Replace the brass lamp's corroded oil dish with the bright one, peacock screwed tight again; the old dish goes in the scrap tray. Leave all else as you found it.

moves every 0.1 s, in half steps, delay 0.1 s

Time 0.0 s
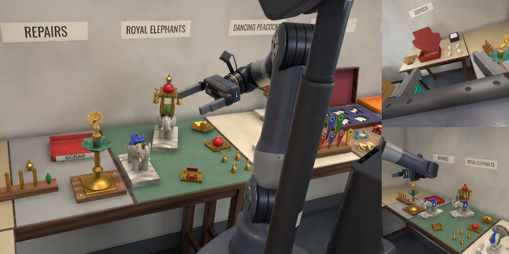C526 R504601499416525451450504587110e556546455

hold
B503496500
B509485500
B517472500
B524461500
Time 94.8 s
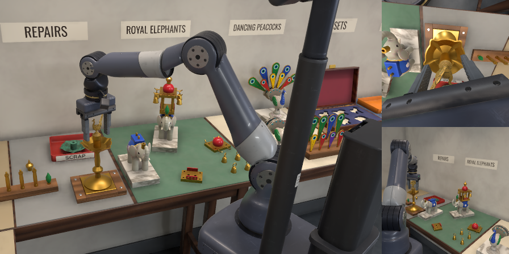C526 R436647529500600500438500421064e512565500

R503498499500392500460
R503498499500432500460
R503498502500474500460
R502498501500496500467
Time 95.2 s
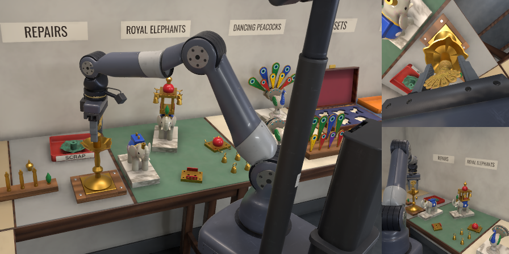C526 R436647529500600500497500400048e511565500

hold
R503498499
hold
hold
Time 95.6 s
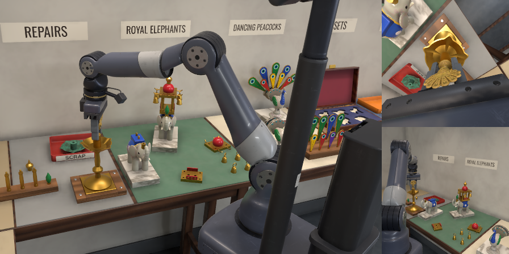C526 R436647529500600500498500400027e511565500

R504498500502500501492
hold
R504498500500500500500
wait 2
R504498500500550500500
R504498500498598499500
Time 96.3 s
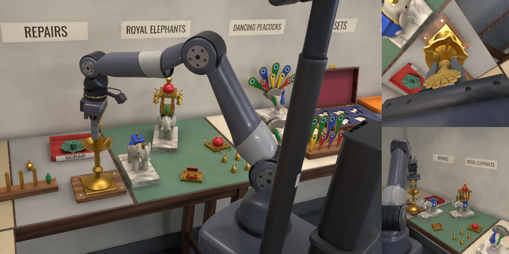C526 R436647529500600500498500400026e512565500

R504498500498614499500
R504498500498616499500
R504498500500618500500
R504498500500616500500
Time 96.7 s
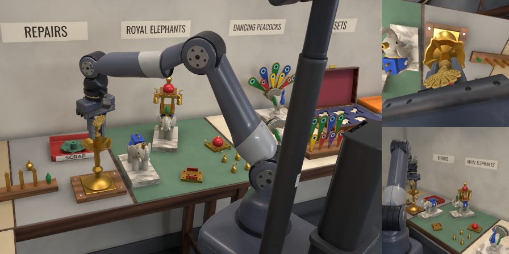C526 R436647529500600500419500441026e512565500

R504498500500614500500
R504498500498616499500
R504498500498618499500
R504498500500616500500
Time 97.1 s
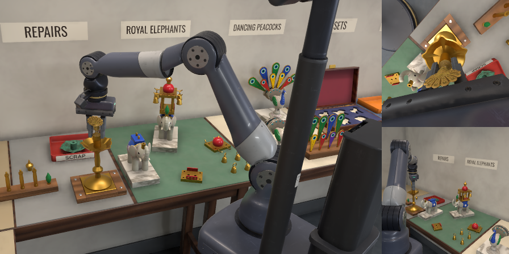C526 R436647529500600500403500524027e511565500

R504498500500616500500
R504498500500616500500
R504498500500616500500
R504498500498612499500
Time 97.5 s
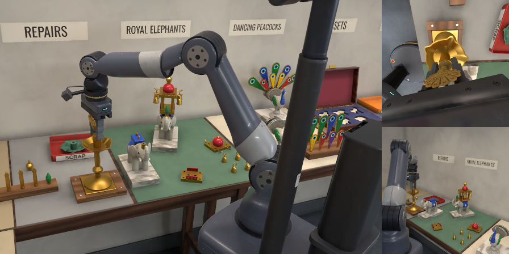C526 R436647529500600500456500590026e512565500

R504498500498576499500
R504498500500536500537
R503498499500512500500
R502498501
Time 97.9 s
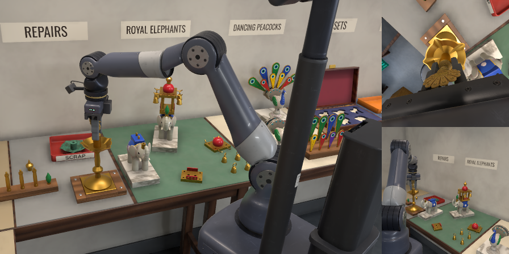C526 R436647529500600500503500600035e512565500

R502500501500500500500
hold
R503498499
R503498499500492500500
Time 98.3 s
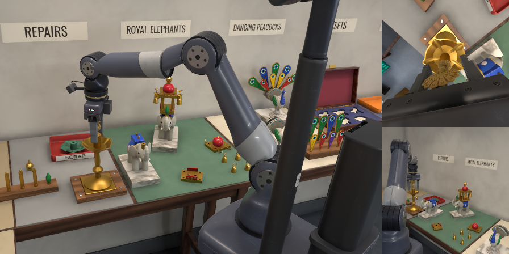C526 R436647529500600500504500600064e512565500

R503498499500450500500
R503498499500406500500
R503498499500384500500
R502498501500382500500
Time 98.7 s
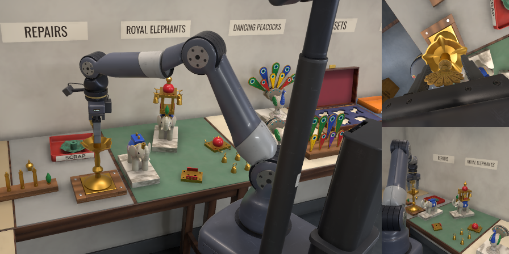C526 R436647529500600500467500594064e511565500

R502498501501382503500
R503498499501382503500
R503498499500384500500
R502498501500382500500
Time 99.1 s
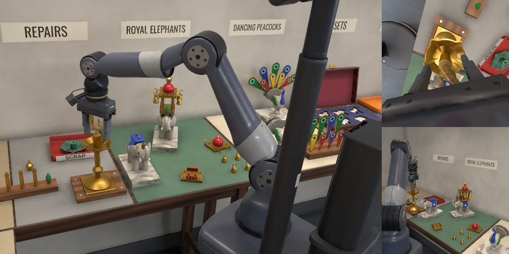C526 R436647529499600500406499533064e512565500

R502498501502380501500
R504498500502382501500
R503498499500382500500
R503498499500380500500
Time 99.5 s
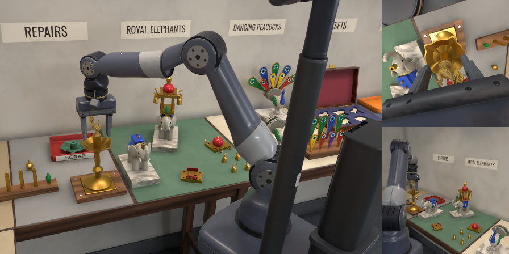C526 R436647529500600500415500447064e512565500

R503498499502382501500
R503498499502390501460
R503498499500432500460
R502498501500476500460
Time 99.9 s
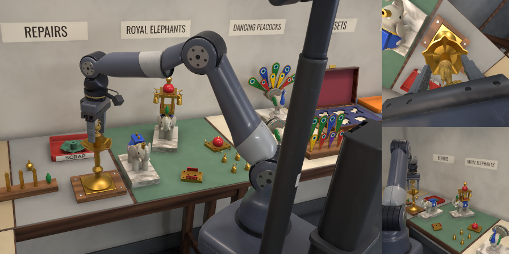C526 R436647529500600500487500401062e512565500

R503498502500498500466
hold
R503500499500500500500
hold
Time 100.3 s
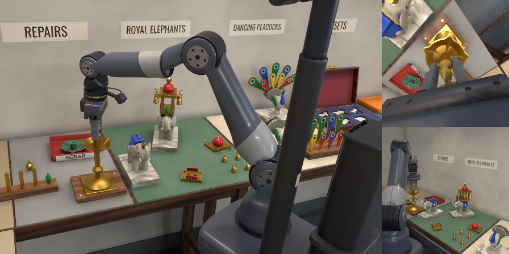C526 R436647529500600500497500400027e511565500

hold
R502500501500508500492
R502500501500550500500
R502500501500592500500
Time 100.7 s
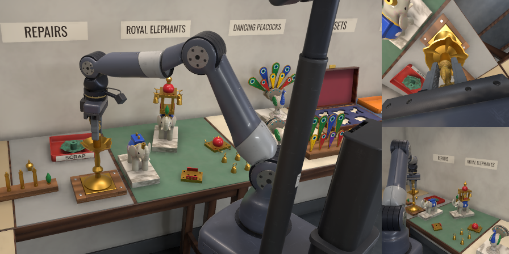C526 R436647529500600500490500401026e511565500

R502500501500610500500
R502500501500616500500
R503500502500616500500
R503500502500616500500
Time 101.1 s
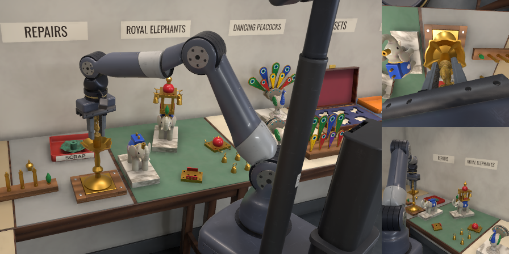C526 R436647529500600500414500450026e511565500

R503500502500616500500
R503500502500616500500
R503500502498616499500
R503500502498614499500
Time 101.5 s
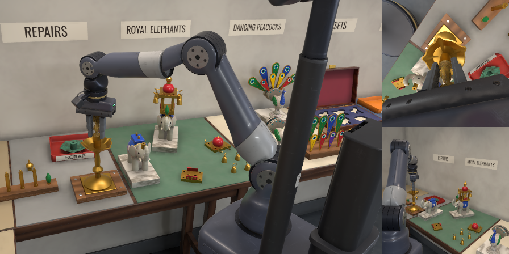C526 R436647529500600500403500524026e511565500

R503500502500616500500
R503500502500618500500
R504500500500614500500
R504500500500608500500
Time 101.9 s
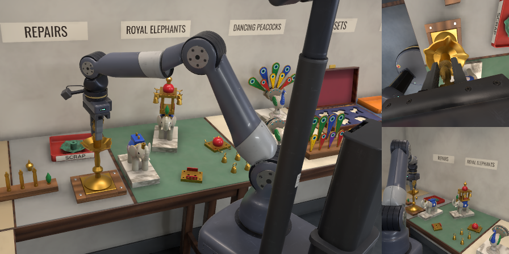C526 R436647529500600500466500594026e512565500

R504500500500576500500
R504500500498538499537
hold
R504498500500504500500
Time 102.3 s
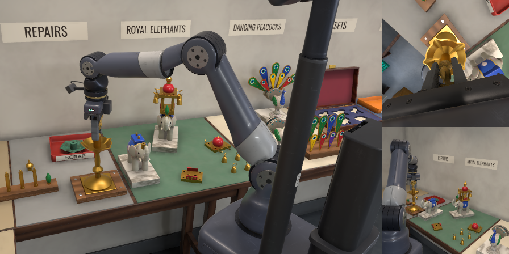C526 R436648529500600500503500600036e511565500

hold
hold
hold
hold
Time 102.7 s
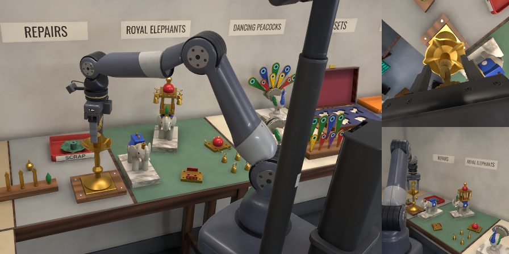C526 R436647529500600500504500600063e512565500

hold
R502500501500490500500
R502500501500450500500
R503498499500406500500
R503498499502386501500
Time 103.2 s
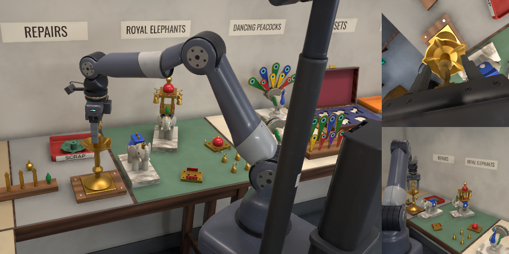C526 R436648529500600500487500599063e511565500

R503498499502380501500
R503498499500382500500
R502498501500380500500
R502498501500382500500
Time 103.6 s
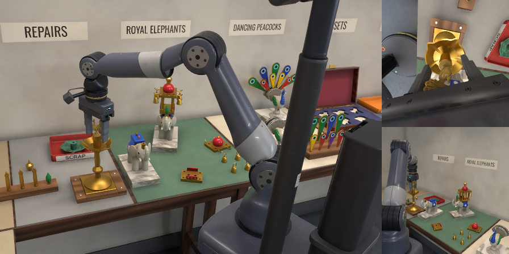C526 R436648529500600500410500544063e511565500

R504498500500382500500
R504498500500382500500
R503498499499380502500
R503498499499380502500
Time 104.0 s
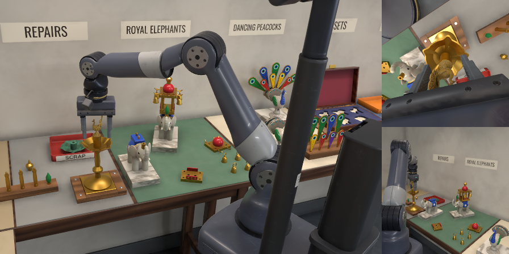C526 R436648529500600500405500468063e511565500

R503498499502380501500
R502498501502380501500
R502498501502388501460
R503498499500432500460
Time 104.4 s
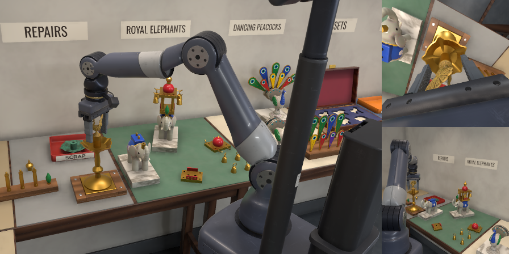C526 R436647529500600500468500405063e511565500

R503498499500476500460
R503500499500496500467
hold
hold
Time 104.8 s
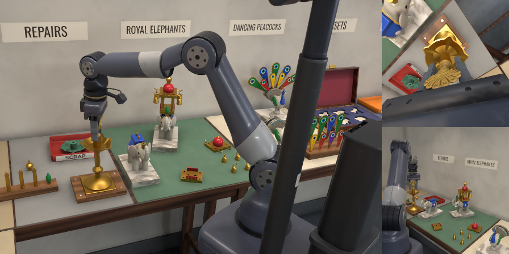C526 R436648529500600500498500400030e511565500

hold
hold
R503498502500500500492
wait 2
R503498499500550500500
R503498499500598500500
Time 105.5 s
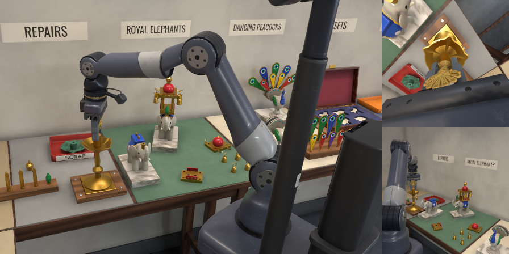C526 R436648529500600500498500400026e511565500

R503498499500612500500
R503498502500616500500
R503498502500618500500
R503498502498618499500
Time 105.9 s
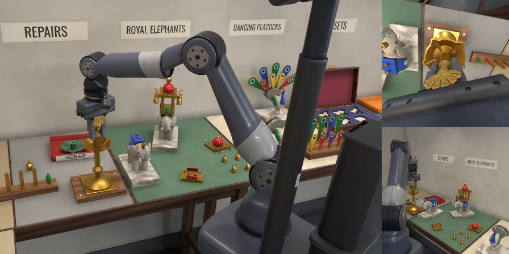C526 R436648529500600500420500440026e511565500

R503498502498616499500
R503498502500614500500
R503498502500616500500
R504498500500616500500
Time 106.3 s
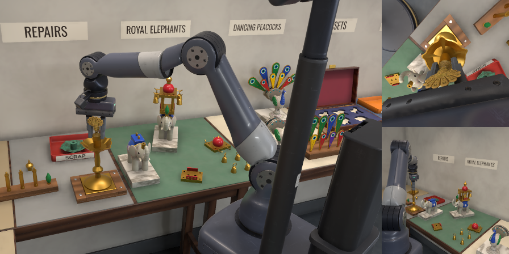C526 R436648529500600500401500513026e511565500

R504498500500618500500
R504498500500616500500
R504498500498616499500
R504498500498610499500
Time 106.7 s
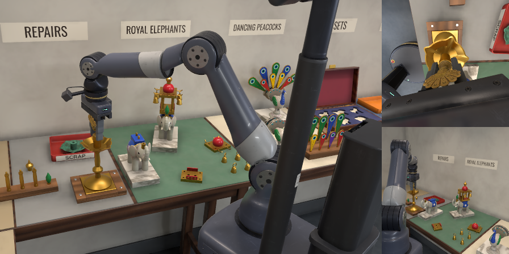C526 R436648529499600500456500590026e512565500

R504498500498576499500
R504498500500538500537
R504498500500514500500
hold
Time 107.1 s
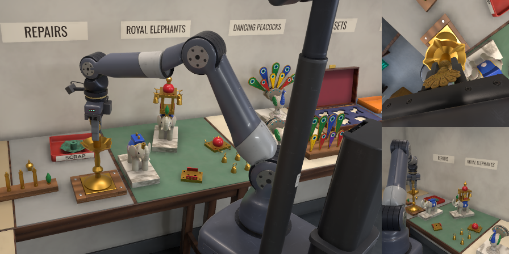C526 R436648529499600500502500600027e512565500

hold
hold
hold
hold
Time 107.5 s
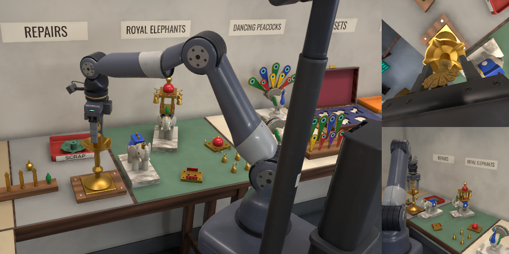C526 R436648529500600500503500600063e512565500

hold
R502498501500492500500
R502498501500456500500
R503498499500418500500
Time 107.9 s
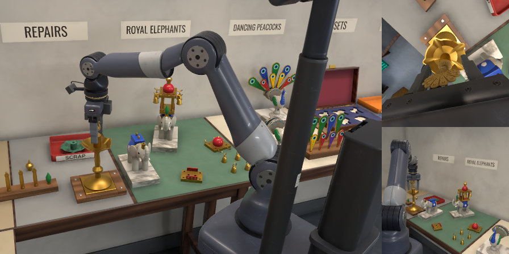C526 R436648529500600500489500599064e511565500

R503498499500400500500
R503498499502396501500
R503498499502396501500
R503498499500396500500
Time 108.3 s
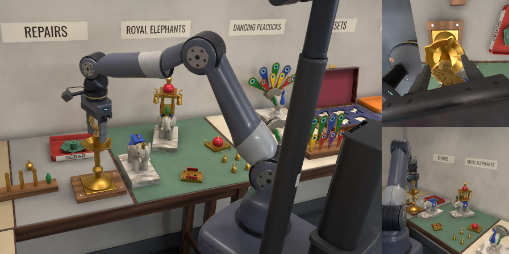C526 R436648529500600500429500571064e511565500

R502498501500396500500
R503498502500394500500
R504498500500394500500
R503498499500398500500
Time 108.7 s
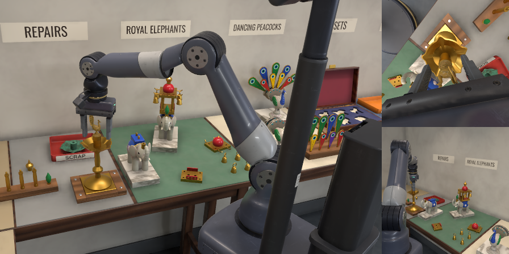C526 R436648529500600500401500488064e511565500

R503498499499398502500
R503498499499396502500
R503498499502394501500
R502498501502394501500
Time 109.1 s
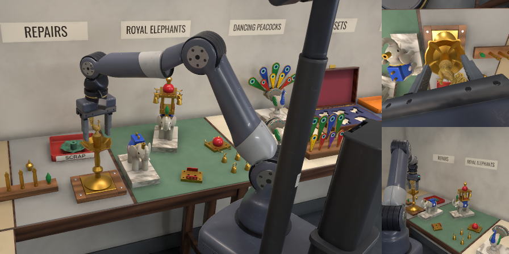C526 R436648529500600500431500428064e511565500

R502498501502398501500
R503500499500402500460
R503498499500438500460
R502498501500478500460
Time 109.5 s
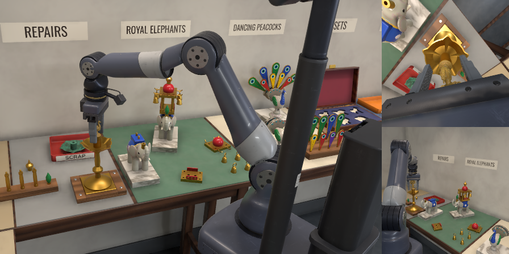C526 R436648529500600500499500400050e511565500

R504498500500498500463
hold
hold
R502498501
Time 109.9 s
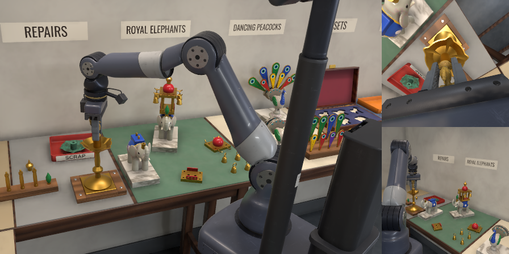C526 R436648529500600500500500400027e511565500

hold
R502498501502508501500
R502498501500550500500
R502498501500594500500
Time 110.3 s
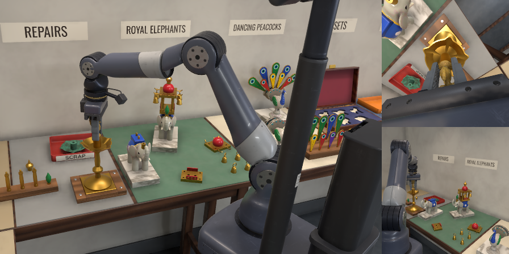C526 R436648529500600500484500401026e511565500

R502498501500614500500
R502498501500616500500
R502498501500598500500
R502498501500576500500
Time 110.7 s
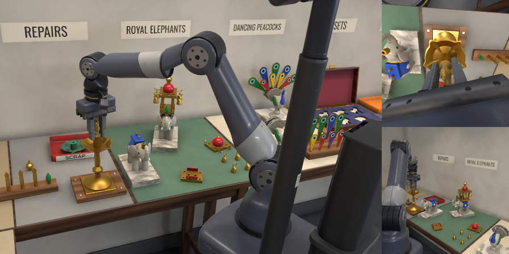C526 R436648529500600500422500437026e511565500

R503498502500558500500
R503498502500546500500
R503498502500528500500
hold
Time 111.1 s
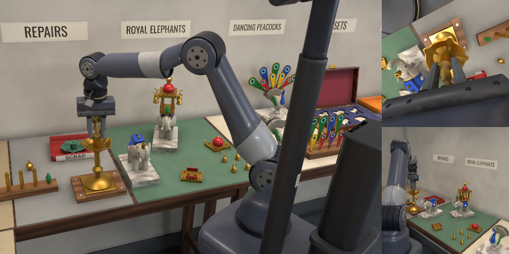C526 R436648529500600501404500473026e511565500

hold
R502498501500500500500
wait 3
R503498502500500500530
hold
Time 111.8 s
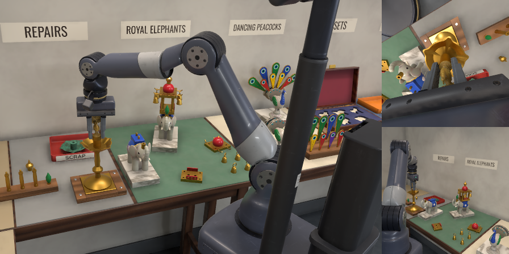C526 R436648529500600501403501475029e511565500

hold
hold
hold
hold
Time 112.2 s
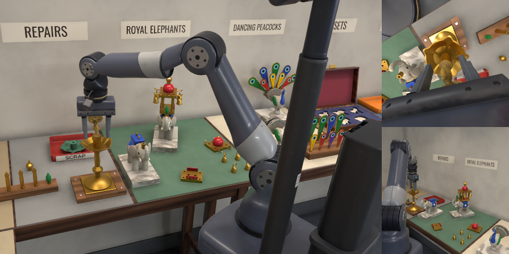C526 R436648529500600501403500475056e511565500

R503498499
R503476499499500502500
R504450500499500502540
R504424500499500502540
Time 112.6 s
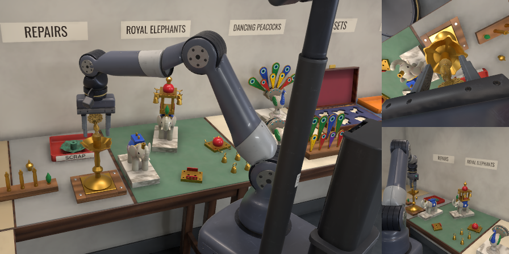C526 R436643529500600500403500475060e513564499

R502408501500500500540
R504402500500500500540
R511404498
R534418488
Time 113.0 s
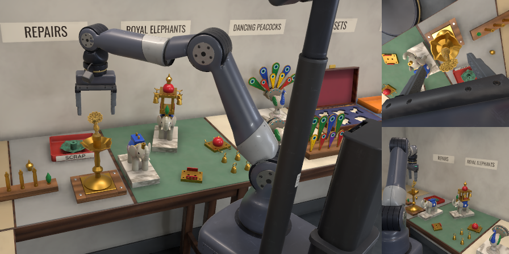C526 R436625529499600500403500475092e515563499

R557440477
R566460476
R555480481
R534494488
